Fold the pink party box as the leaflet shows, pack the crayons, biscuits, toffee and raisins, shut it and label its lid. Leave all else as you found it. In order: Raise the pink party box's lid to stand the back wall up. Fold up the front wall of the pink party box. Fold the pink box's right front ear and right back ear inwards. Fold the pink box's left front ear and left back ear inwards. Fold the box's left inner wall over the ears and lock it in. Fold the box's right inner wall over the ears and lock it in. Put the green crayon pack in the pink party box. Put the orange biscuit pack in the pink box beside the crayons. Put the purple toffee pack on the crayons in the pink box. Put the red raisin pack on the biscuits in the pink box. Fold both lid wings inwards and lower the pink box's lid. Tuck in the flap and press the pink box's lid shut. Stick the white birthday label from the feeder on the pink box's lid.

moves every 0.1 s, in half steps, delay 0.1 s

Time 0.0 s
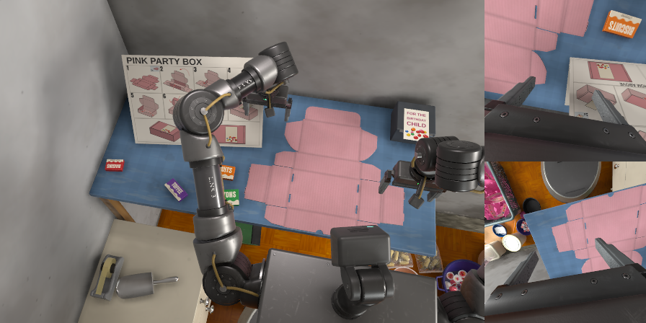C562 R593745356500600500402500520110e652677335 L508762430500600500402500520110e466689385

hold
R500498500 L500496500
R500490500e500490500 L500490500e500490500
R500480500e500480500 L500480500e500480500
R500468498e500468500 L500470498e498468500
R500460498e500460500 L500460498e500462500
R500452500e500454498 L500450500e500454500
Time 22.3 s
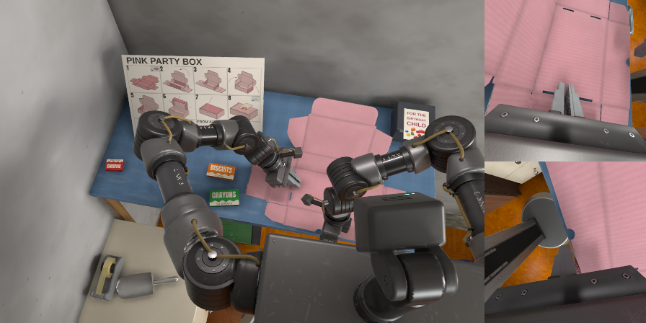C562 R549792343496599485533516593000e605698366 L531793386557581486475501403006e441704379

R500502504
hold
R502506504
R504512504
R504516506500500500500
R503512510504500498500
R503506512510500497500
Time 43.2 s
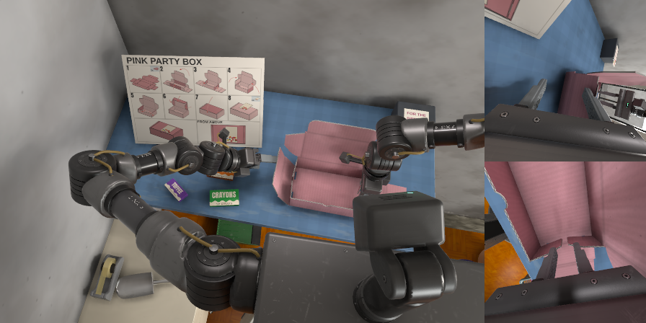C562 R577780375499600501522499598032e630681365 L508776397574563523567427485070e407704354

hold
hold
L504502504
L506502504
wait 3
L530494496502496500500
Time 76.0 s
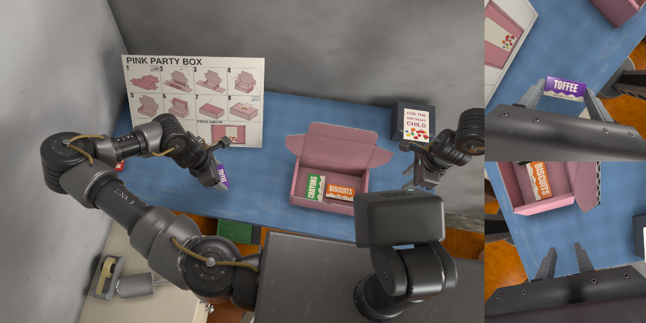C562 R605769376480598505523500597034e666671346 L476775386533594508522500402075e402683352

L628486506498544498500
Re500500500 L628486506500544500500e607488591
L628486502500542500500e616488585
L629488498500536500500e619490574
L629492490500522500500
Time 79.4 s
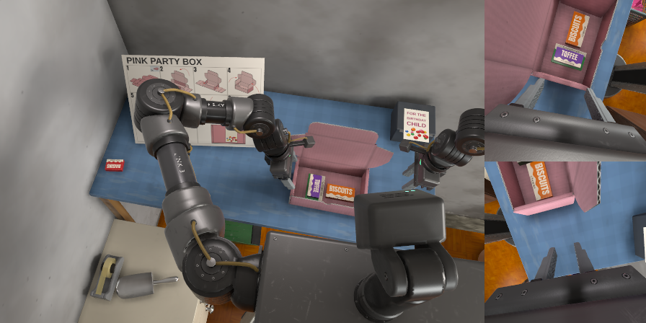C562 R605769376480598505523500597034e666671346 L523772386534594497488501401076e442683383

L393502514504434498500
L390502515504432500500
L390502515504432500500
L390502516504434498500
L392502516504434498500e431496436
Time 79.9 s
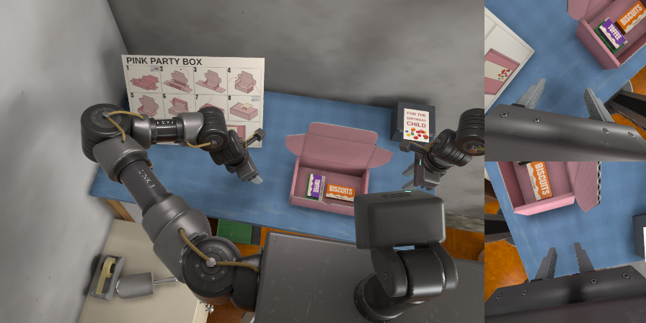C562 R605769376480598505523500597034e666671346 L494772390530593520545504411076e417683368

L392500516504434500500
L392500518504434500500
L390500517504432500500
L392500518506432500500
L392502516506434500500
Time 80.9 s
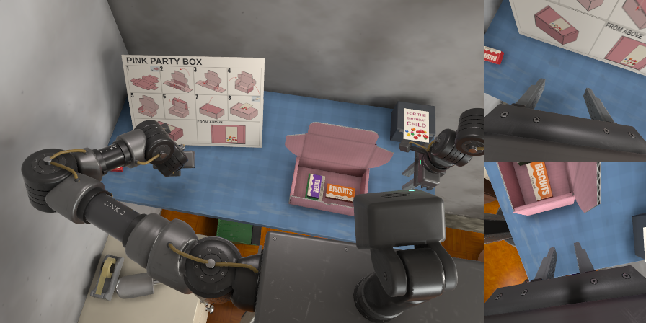C562 R605769376480598505523500597034e666671346 L438772398490590542599506510076e395682342

L392500516504432500500
L392500516504432500500
L394500518504434500500
L392500518504434500500
L394502516504434500500
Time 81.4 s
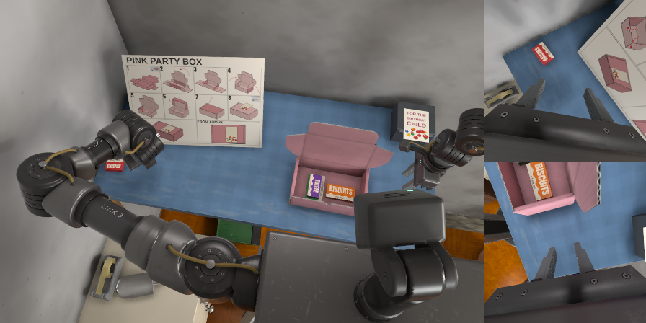C562 R605769376480598505523500597034e666671346 L410772402468589532576503565076e394682340

L403510514504434500500
L415524513504440500500
L443548510504462500500
L471564506e518522525
L490546501
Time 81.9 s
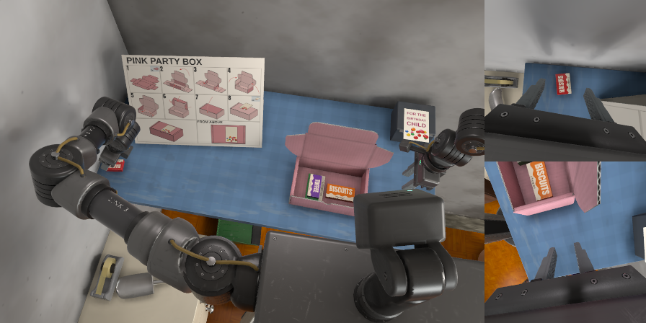C562 R605769376480598505523500597034e666671346 L386778406456589515533500595076e398685346

L498518502
hold
hold
hold
hold
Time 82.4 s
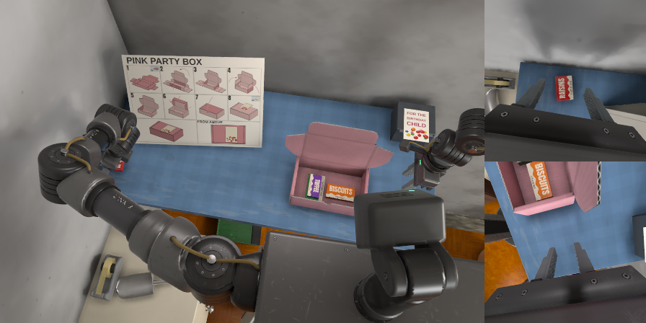C562 R605769376480598505523500597034e666671346 L385784406456588515532500595076e400687348

L502522500
L502540500
L502546500
L502536502500502500460
L502520500500502500460
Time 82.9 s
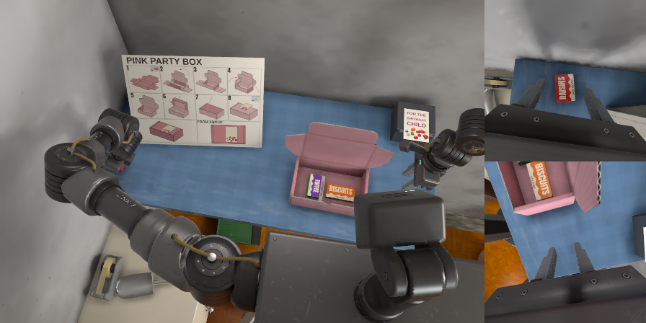C562 R605769376480598505523500597034e666671346 L385790406456588515532500595076e401690350

L500506498500500500460
L500500500500500500460
hold
hold
hold
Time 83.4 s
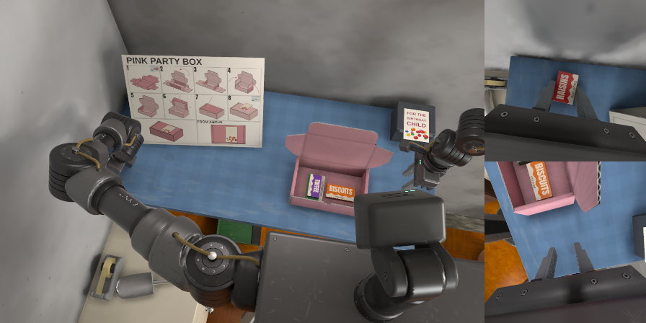C562 R605769376480598505523500597034e666671346 L385793406456588515533500594038e402691351

hold
L502494498
L506462498
L516432497500504500500
L539428495500524500500
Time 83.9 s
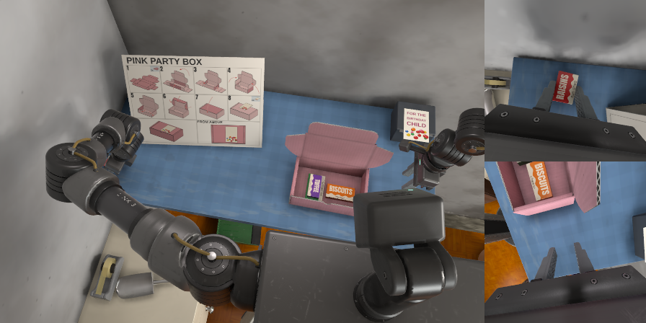C562 R605769376480598505523500597034e666671346 L386788406456588516533500594037e401690350

L561446489500546500500
L581470486500560500500
L593486485500566500500
L599492488500568500500
L599494486500568500500
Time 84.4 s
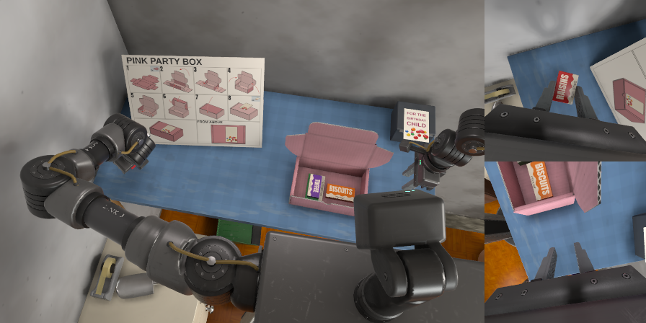C562 R605769376480598505523500597034e666671346 L405778403467588534571500570037e395685340

L599494486498568500500e488496479
L600494484498568498500e489496481
L602494484500570498500e495498484
L600494484500570498500
L601492486500570498500
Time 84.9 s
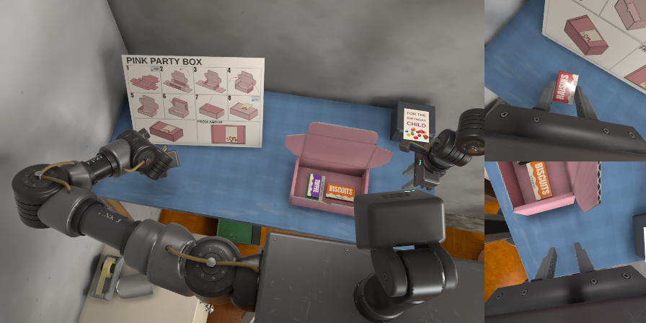C562 R605769376480598505523500597034e666671346 L430777399491588546599501517037e392684335

L601494486500568498500
L601494486500568498500
L601494486500570500500
L599494486500568500500
L601494486500568498500e525496544
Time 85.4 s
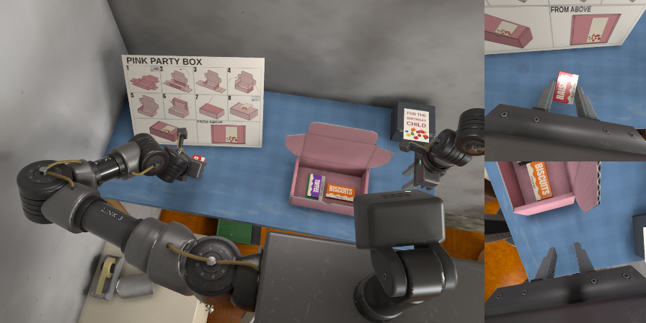C562 R605769376480598505523500597034e666671346 L456775396520588542590501457037e393685337

L599492486498568498500
L599492486498568500500
L599494486500568500500
L599494486500568500500
L600492484500568498500e560490573
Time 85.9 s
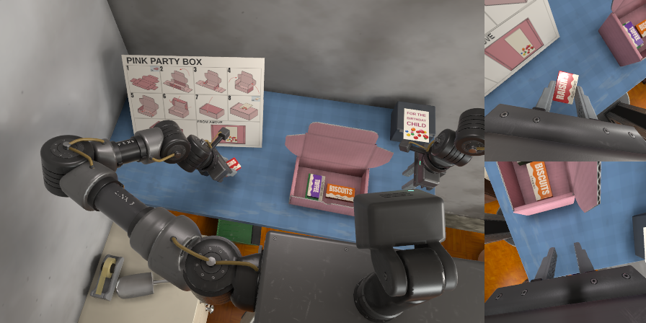C562 R605769376480598505523500597034e666671346 L482773392541588523549500413037e402684351

L600492484500568500500e568488576
L597492486500566500500e580490579
L600494484498564500500
L606494484498554500500
L612494481500542500500
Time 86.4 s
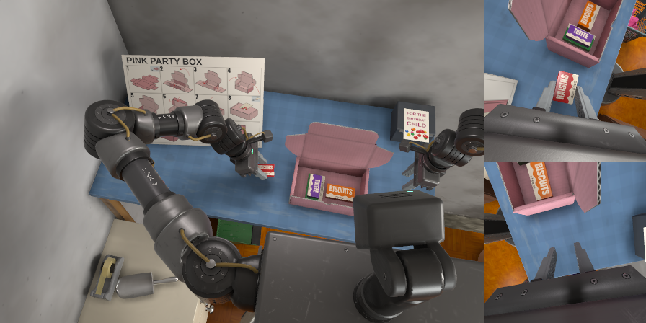C562 R605769376480598505523500597034e666671346 L508772388547588496491500400037e420682371

L618496477500522500500
L624498476500508500500
L628500474e617508545
L632500474
L628506476
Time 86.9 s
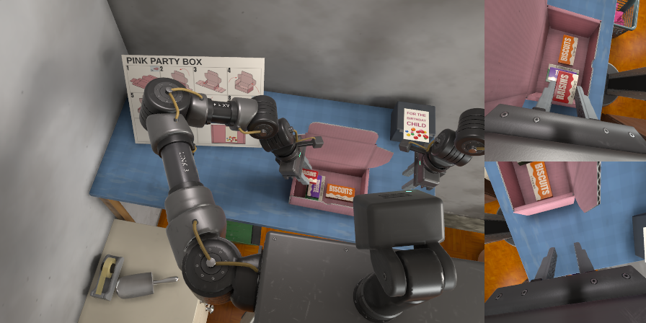C562 R605769376480598505523500597034e666671346 L540771382545589488477499403037e449684386

L620520477
L588550483
L551576488
L518578495
L502558500502498498513
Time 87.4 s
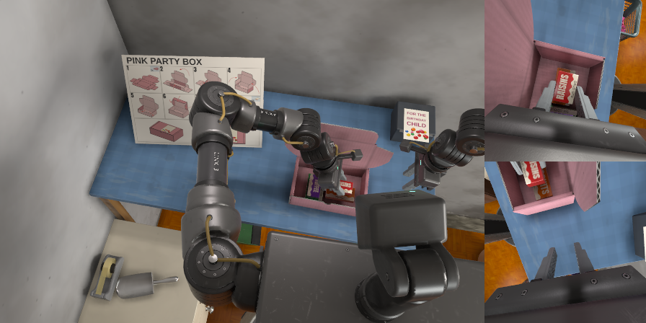C562 R605770376480598505523500597034e666671346 L563783377545589488477499403037e475693389

L496532502
hold
L500500500500500500500
hold
hold
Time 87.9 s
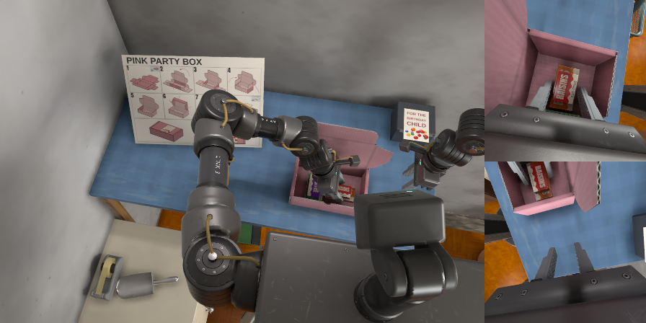C562 R605769376480598505523500597034e666671346 L563788378546588489478500403050e476699388

hold
R500496500e498492502 L498496500e502490500
R500486500e498482502 L500486500e502480500
R500472500e500470500 L500472500e502468500
R500460498e500460500 L500460498e500460500
R500446498e500448498 L500446500e498448502
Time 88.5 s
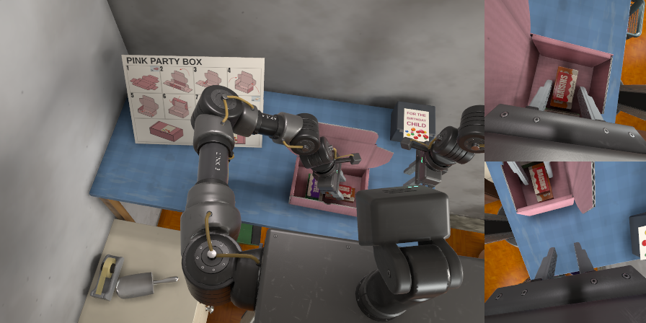C562 R605765376480598505523500597034e666668346 L563785378546588489478500403050e476695389

R500444500e500450498 L498444500e498448502
R500450500e500454498 L498452500e498454502
R500462500e500464500 L500464500e500464500
R500466500e500464500 L500464500e500464500
R500466500e500464500 L500464500e500464500
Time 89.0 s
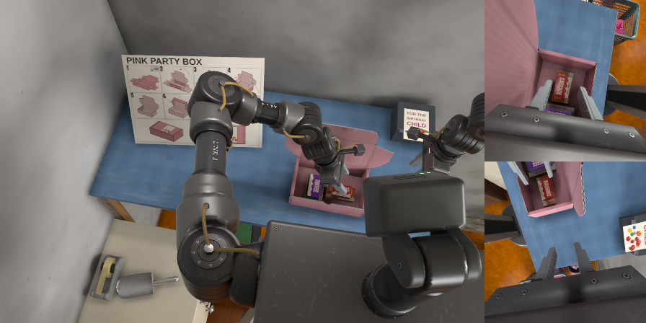C562 R605753376480598505523500597034e666656346 L563772378546588489478500403050e476683389

R498464500e500464500 L500466500e500466500
R498466498e500468500 L500468500e500468500
R500470500e500470500 L500468500e502470498
R500464500e500462500 L500462500e500462500
R500464500e500462500 L500464500e500462500
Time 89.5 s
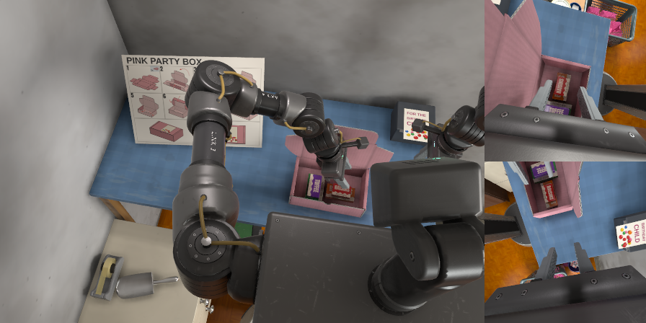C562 R605744376480598505523500597034e666647346 L563763378546588489478500403050e476675389

R500466500e500466500 L500468498e500466500
R500474500e500474502 L500476498e500474498
Re500484502 L500486500e500484498
hold
hold
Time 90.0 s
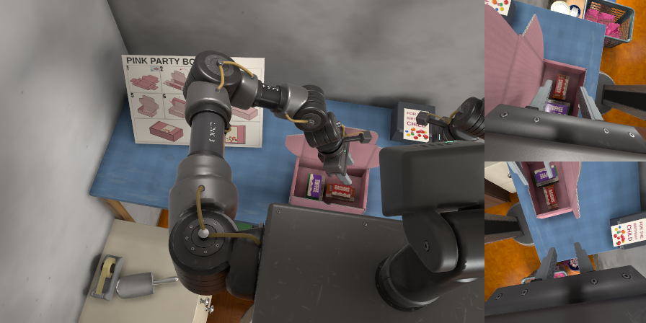C562 R605738376480598505523500597034e666639346 L563757378546588489478500403050e476667389

hold
hold
L455502507500500504496
L408504517501500510500
L380504525501500512496
